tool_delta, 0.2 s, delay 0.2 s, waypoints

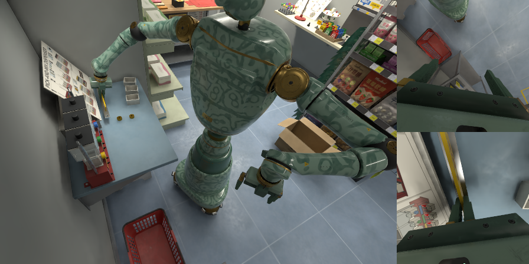R -512 844 935, -19 98 -9, 87 21 45, 6. L 269 655 274, 0 100 0, 92 1 -39, 110. Base. Camera 1680, 8 77 63, 99 -10 0

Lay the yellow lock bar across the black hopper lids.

R451516422500499501495 L500500500501500501500 B500501500
